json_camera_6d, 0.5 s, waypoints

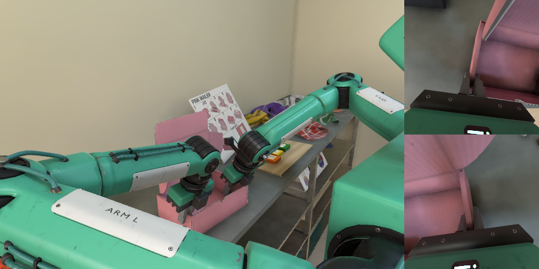R 87 185 918, -29 73 63, 73 -25 63, 9. L -46 216 730, -20 81 55, 72 -26 64, 9. Base. Camera 501, -4 -94 -33
{"right": {"position": [0.087, 0.185, 0.918], "rotation": [-0.617, -0.639, 0.460, 0.733, -0.254, 0.631], "gripper": 0.009}, "left": {"position": [-0.046, 0.216, 0.730], "rotation": [-0.666, -0.519, 0.536, 0.720, -0.259, 0.644], "gripper": 0.009}, "base": [0.000, 0.000, 0.000]}

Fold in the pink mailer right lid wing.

{"right": {"position": [0.089, 0.178, 0.912], "rotation": [-0.606, -0.664, 0.438, 0.733, -0.253, 0.631], "gripper": 0.033}, "left": {"position": [-0.045, 0.219, 0.732], "rotation": [-0.666, -0.516, 0.538, 0.721, -0.260, 0.642], "gripper": 0.000}, "base": [0.000, 0.000, 0.000]}
